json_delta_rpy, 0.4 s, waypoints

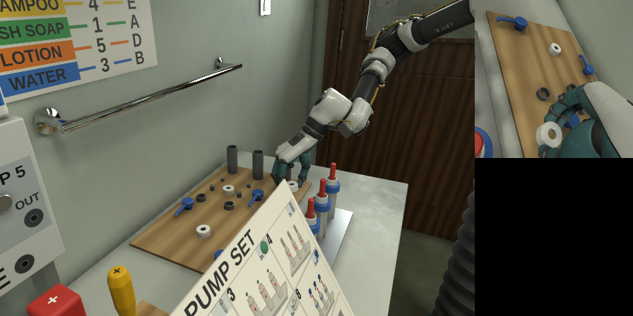R 340 -472 77, 0 0 -100, 94 -35 0, 25, tips 15 26 124, 24 66 125, 6 66 126, -10 42 57, -22 42 52. Base. Camera 891 59 515, -53 -73 -43, -81 59 -3

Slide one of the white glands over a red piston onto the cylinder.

{"arm": {"position": {"x": 41.4, "y": 56.4, "z": 70.0}, "rotation": {"roll": -0.6, "pitch": -0.1, "yaw": 0.5}, "grip": 0.11, "thumb": {"thumb_x": 3.3, "thumb_y": 24.1, "thumb_z": -7.5}, "index": {"index_x": -1.9, "index_y": -12.8, "index_z": -3.9}, "middle": {"middle_x": -0.7, "middle_y": -11.8, "middle_z": -5.4}, "ring": {"ring_x": 0.1, "ring_y": 1.9, "ring_z": -0.9}, "little": {"little_x": 0.4, "little_y": 0.0, "little_z": -0.1}}, "base": {"forward": -0.3, "left": 0.0, "turn_left": 0.0}}
